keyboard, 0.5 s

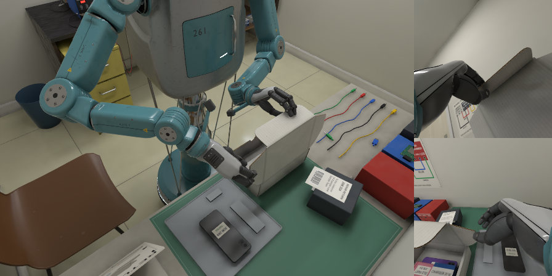R 101 556 415, 63 71 32, 45 0 -89, 22, tips 15 28 124, 21 65 125, 4 65 126. L 236 537 593, 61 25 -75, -16 97 20, 6, tips 15 -42 121, 17 -63 125, 4 -63 125. Base. Camera 749, 0 73 68, 100 0 0

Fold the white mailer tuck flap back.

L> a1 f31 w1 i11 j9 z25 thumb 0 12 2 index 4 -10 0 middle 0 -8 -1
